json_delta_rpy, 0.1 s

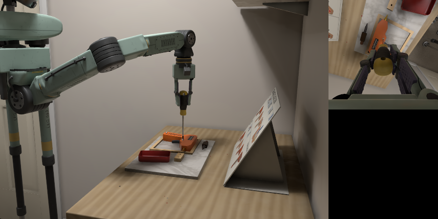R 613 433 209, 0 0 -100, -75 -66 0, 30. Camera 1294 -687 449, -56 80 -21, 82 57 0

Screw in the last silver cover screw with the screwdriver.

{"arm": {"position": {"x": 0.4, "y": 0.2, "z": 1.5}, "rotation": {"roll": 0.0, "pitch": 0.1, "yaw": 10.1}, "grip": 0.00}}
